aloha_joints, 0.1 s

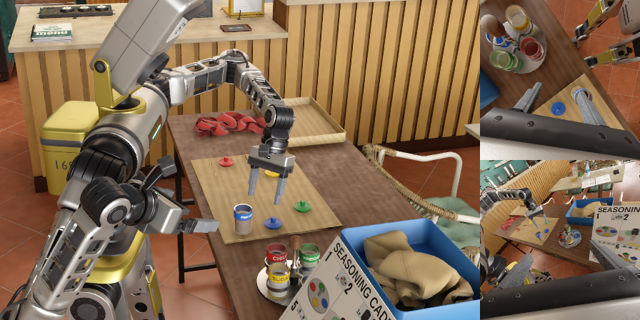R joints -20 48 75 142 -51 92 -10, 235 -266 370, 47 74 -48, 80 -59 -12, 110. L joints 93 56 -101 120 101 -72 121, 350 162 159, -13 -25 -96, -88 48 -1, 69. Torso joints 486. Base. Camera 416 -1182 949, -9 89 -46, 99 11 2
[1.619, 0.985, -1.771, 2.086, 1.757, -1.255, 2.115, 0.63, -0.352, 0.837, 1.303, 2.486, -0.891, 1.609, -0.175, 1.00, 0.486, 0.000, 0.000, 0.000]

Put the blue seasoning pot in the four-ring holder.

[1.634, 1.116, -1.835, 2.221, 1.684, -1.276, 2.024, 0.63, -0.348, 0.851, 1.309, 2.482, -0.884, 1.605, -0.165, 1.00, 0.483, 0.000, 0.000, 0.000]
